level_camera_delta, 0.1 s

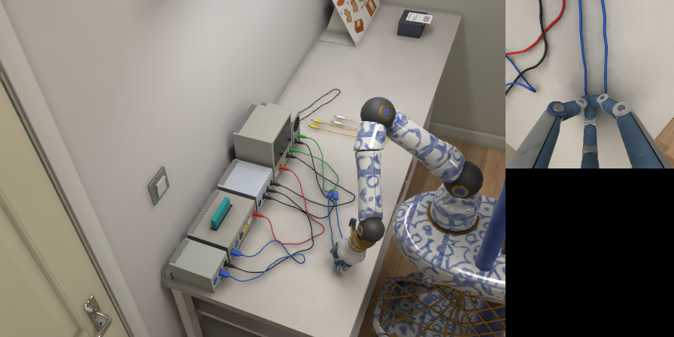R 162 1451 994, -30 93 21, 76 36 -53, 0, tips 0 -5 147, 5 4 147, -5 4 146. Base. Camera 2287, -6 71 70, 100 8 0

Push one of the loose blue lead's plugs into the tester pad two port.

R499500477500511501527t500522486i473484478m525485480 B500500500
